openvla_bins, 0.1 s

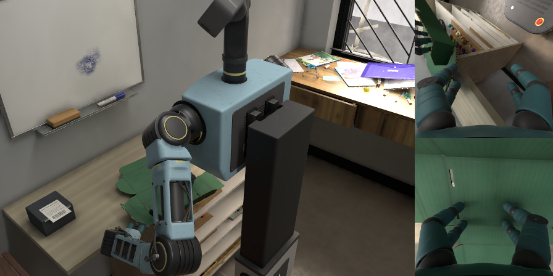R -111 201 1516, -5 81 58, -74 36 -56, 64, tips 19 -40 131, 19 40 131, -19 42 131, -19 -39 131. L -232 350 1306, 14 24 96, -16 96 -22, 90, tips 19 53 131, 19 -53 131, -19 -52 132, -19 53 131. Base. Camera 1865, 0 -84 -55

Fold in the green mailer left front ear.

128 128 128 128 128 128 114 128 128 128 128 128 128 128 128 128 128 127 128 128 128 128 128 128 128 206 128 128 128 128 128 128 128 127 127 128 128 128 128 128 128
